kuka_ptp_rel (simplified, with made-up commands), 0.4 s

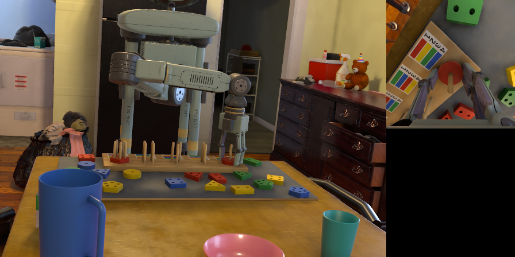R joints 36 105 -84 128 -74 85 -43, 545 183 47, 0 0 -100, 71 71 0, 52. Torso joints 560. Base. Camera 2036 -239 451, -96 19 -20, 17 98 8

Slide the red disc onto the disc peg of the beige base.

PTP_REL {A1 -0.01, A2 -0.06, A3 -0.12, A4 0.08, A5 -0.07, A6 -0.07, A7 0.03}
GRIP(67.7)
